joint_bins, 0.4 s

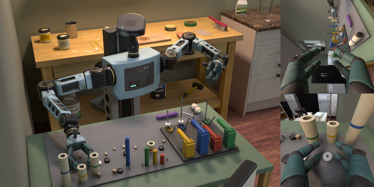R joints 102 105 -106 109 -121 26 -60, 527 -538 39, 88 -12 -45, -14 -99 0, 38, tips 19 -27 131, 19 27 131, -19 27 131, -19 -27 131. L joints 72 123 -79 124 10 59 81, 363 309 177, 49 -87 -1, -2 0 -100, 34, tips 18 26 131, 19 -25 130, -19 -25 131, -19 25 131. Torso joints 509. Base. Camera 1610 -910 950, -76 46 -46, 53 85 -1

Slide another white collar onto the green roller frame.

128 128 128 128 128 128 128 74 128 130 128 128 126 128 128 123 128 128 133 129 128 128 128 128 128 128 128 80 128 128 128 128 128 128 128 128 128 128 128 128 128 128 128 128
